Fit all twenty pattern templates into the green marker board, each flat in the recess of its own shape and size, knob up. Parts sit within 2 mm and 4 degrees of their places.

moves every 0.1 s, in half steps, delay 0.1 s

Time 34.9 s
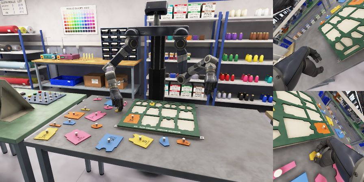C519 R469624514500600500542500409015t515532624i523563625m506561626r490540566l479539560e439573612 L625600525500600500526500597022t515472625i523435625m506435625r490459566l479461560e604594602

Rt500504500i500496500m500495500
Rt500504500i500496500m500494500
Rt499500500i500496500m500499499
R501500502i500496500
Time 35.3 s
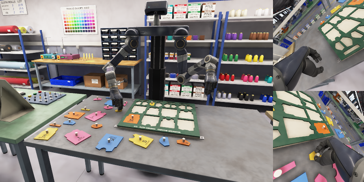C519 R469624514500600500542500409007t515535625i523558625m506556626r490540566l479539560e439573612 L625600525500600500526500597022t515472625i523435625m506435625r490459566l479461560e604594602

Rt500500499i500496500m500500499
Ri500495500
Rt500502500i500498500
Rt500507499m500498499r500500499l500500499
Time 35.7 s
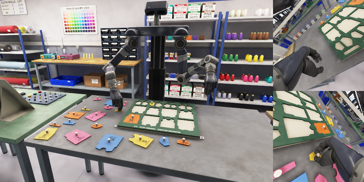C519 R469624514500600500542500409006t515534624i524554626m506557625r490540566l479539560e439573612 L625600525500600500526500597022t515472625i523435625m506435625r490459566l479461560e604594602

R501496502t501509498i499499499m500497499r500500497l500500497e493492498
R501480502t501509498i499497499m500496499l501500497
R505460503t500505499i499497499r500500497
R524444504500496500500r500500497l501501498
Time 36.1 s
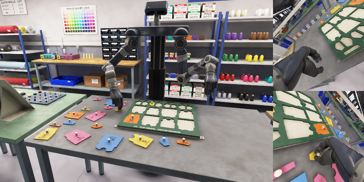C519 R469621514500600500542500409004t515536625i524555626m506556626r490540563l479539557e438571612 L625600525500600500526500597022t515472625i523435625m506435625r490459566l479461560e604594602

R545440506500494500500l500501498
R575456509499490498500r500501498
R600478510499488496500e513500472
R613494511499486496500e520504468
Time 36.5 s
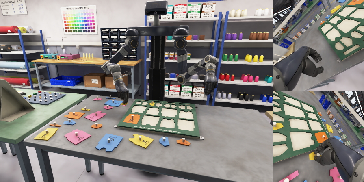C519 R482611515501600499548499412004t515536625i523554626m506556626r490541561l479540555e437569609 L625600525500600500526500597022t515472625i523435625m506435625r490459566l479461560e604594602

R613498513499486496500e526508464
R613500513499486496500e529510461
R613500511499486496500e534508458
R613498511499486496500e537504455
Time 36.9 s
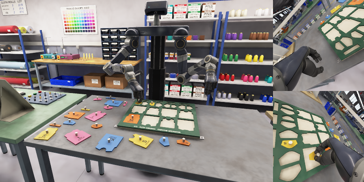C519 R507611517503600499557497418004t515536625i523554626m506556626r490541560l479540555e442571601 L625600525500600500526500597022t515472625i523435625m506435625r490459566l479461560e604594602

R611498513499486496500e539502454
R611500513499486496500e543500453
R611500511499486496500e549498450
R611498511499486496500e553496450
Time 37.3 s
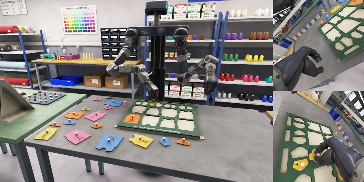C519 R533611519506600500565496424004t515536625i523554626m506556626r490541560l479540555e452571590 L625600525500600500526500597022t515472625i523435625m506435625r490459566l479461560e604594602

R608498510499486496500t501507498e558494453
R600500510499488496500r499501499l500501499e555492458
R588500509499490496500t501508498m500496498e551492466
R569504510499492496500r500501498l500501499e543494476
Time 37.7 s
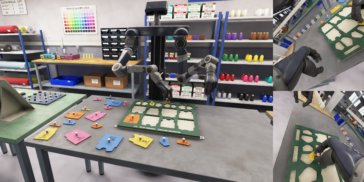C519 R557611521508600500573494431004t515536625i523554626m506556626r490542560l479541554e464570579 L625600525500600500526500597022t515472625i523435625m506435625r490459566l479461560e604594602

R552510509499494496500t500507498l500500499e533496485
R533514506t500506498r500500499
R516514504498498499500t500505499m499497499
R505510503r500499501l501500501
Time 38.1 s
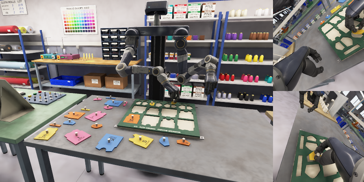C519 R567613522510600500575493434004t515536625i523555626m507556626r490542558l478541553e472569575 L625600525500600500526500597022t515472625i523435625m506435625r490459566l479461560e604594602

R499506502
R499502502t500505498
hold
hold
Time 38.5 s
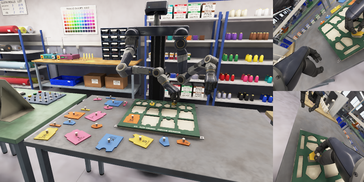C519 R568615522510599500575492435004t515536625i523554626m506556626r490541559l479541554e473569575 L625600525500600500526500597022t515472625i523435625m506435625r490459566l479461560e604594602

hold
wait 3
R497498503
hold
hold
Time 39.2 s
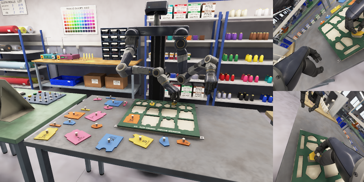C519 R567615522510599500575492435004t515536625i523554626m506556626r490541560l479541554e473569576 L625600525500600500526500597022t515472625i523435625m506435625r490459566l479461560e604594602

hold
R500508500505488503500
R499518498505480505500
R499518498503486503500
R499514502t499505499m500497498l500499500
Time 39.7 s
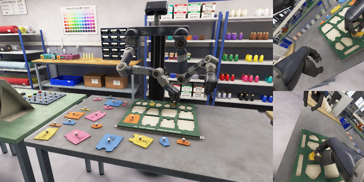C519 R567617522508600503580495441004t515536625i523554626m506556626r490541560l479541554e474568574 L625600525500600500526500597022t515472625i523435625m506435625r490459566l479461560e604594602

R497508503r500500501
hold
R494500500i500498499
R491500498
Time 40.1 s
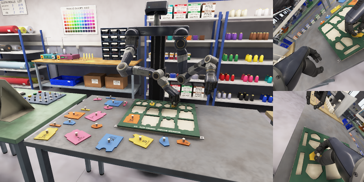C519 R567619522507600504582496442004t514536625i523554626m506556625r490541560l479540554e474568574 L625600525500600500526500597022t515472625i523435625m506435625r490459566l479461560e604594602

R496502499499500504500
R501504502497500511500
R503504503497500511500i499497499
R503504505496500507500t499503499i499498499m500498499
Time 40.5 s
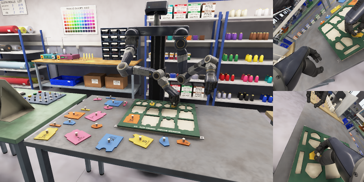C519 R567620521503600503582499442004t515536625i524555625m506556625r490541560l479540554e475567573 L625600525500600500526500597022t515472625i523435625m506435625r490459566l479461560e604594602

Rt500501500i500499500m500499500
Rt500499500i500501500m500501500
R499498502500500500500t500498500i500502500m500502500
Rt500497500i500504500m500504500
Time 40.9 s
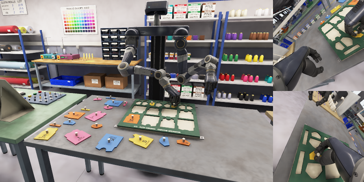C519 R567621521500600501582500442005t515535625i524555626m506556626r490541560l479540554e476567572 L625600525500600500526500597022t515472625i523435625m506435625r490459566l479461560e604594602

Rt500496500i500505500m500505500
Rt500494500i500509500m500507500r500500502l500500502
Ri500507500l500499504
hold
